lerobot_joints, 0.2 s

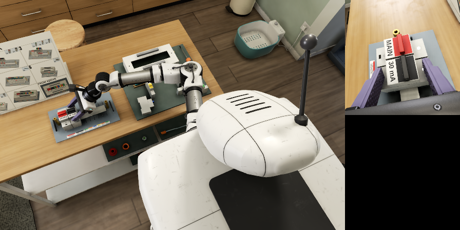R joints 29 83 -99 103 -80 38 -26, 693 362 71, -1 74 -67, 100 1 0, 62. Torso joints 639. Base. Camera 74 230 1118, 38 -24 -89, -40 -91 8
{"j1.pos": 28.6, "j2.pos": 82.7, "j3.pos": -98.7, "j4.pos": 102.6, "j5.pos": -79.9, "j6.pos": 37.7, "j7.pos": -26.0, "grip.pos": 56, "t1.pos": 639.0, "forward.pos": 0.0, "left.pos": 0.0, "turn_left.pos": 0.0}

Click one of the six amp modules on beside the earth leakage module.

{"j1.pos": 30.0, "j2.pos": 85.5, "j3.pos": -97.3, "j4.pos": 104.7, "j5.pos": -78.8, "j6.pos": 39.2, "j7.pos": -23.1, "grip.pos": 56, "t1.pos": 639.1, "forward.pos": -0.1, "left.pos": 0.0, "turn_left.pos": 0.0}
